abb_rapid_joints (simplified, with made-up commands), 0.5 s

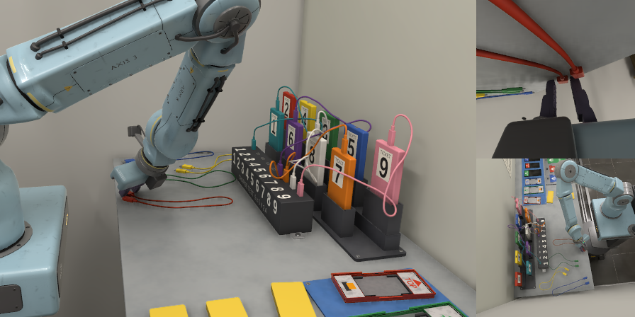R joints 9 60 47 132 -6 10 79, 317 276 816, -36 53 -77, -82 -57 -1, 21. Torso joints 521. Base. Camera 254 -732 1212, 27 91 -31, 96 -27 3
MoveAbsJ [9.5,60.0,47.4,131.6,-6.1,9.8,78.5], v10, fine, tool0;
g_MoveTo 21.2;
Set_torso [521.3];
Set_base [0.0,0.0,0.0];

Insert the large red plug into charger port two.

MoveAbsJ [9.4,60.6,47.1,131.3,-6.2,9.9,78.3], v10, fine, tool0;
g_MoveTo 0.3;
